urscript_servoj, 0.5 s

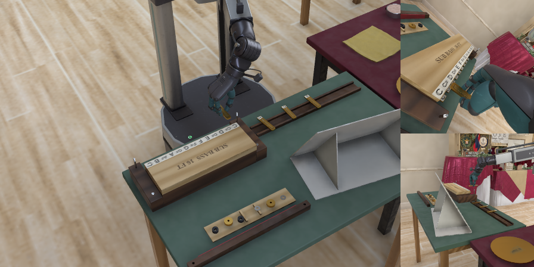R joints 20 78 108 -37 -69 80, 603 -311 126, -1 1 -100, 1 -100 -1, 13, tips 15 33 122, 24 61 123, 6 62 123, -8 29 64, -17 31 57. Torso joints 696. Base. Camera 1743 -938 1334, -64 30 -71, 48 87 -7
servoj([0.3576, 1.3686, 0.108, -0.6403, -1.2024, 1.3913])
rq_move(219)
set_thumb([0.015, 0.033, 0.122])
set_index([0.024, 0.061, 0.123])
set_middle([0.006, 0.062, 0.123])
set_ring([-0.008, 0.029, 0.064])
set_little([-0.017, 0.031, 0.057])
set_torso([0.696])
set_base([0.000, 0.000, 0.0000])

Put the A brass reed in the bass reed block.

servoj([0.5508, 1.3476, 0.143, -0.6239, -1.0709, 1.2423])
rq_move(254)
set_thumb([0.017, 0.048, 0.116])
set_index([0.022, 0.055, 0.121])
set_middle([0.005, 0.054, 0.120])
set_ring([-0.008, 0.029, 0.063])
set_base([0.000, 0.000, -0.0002])
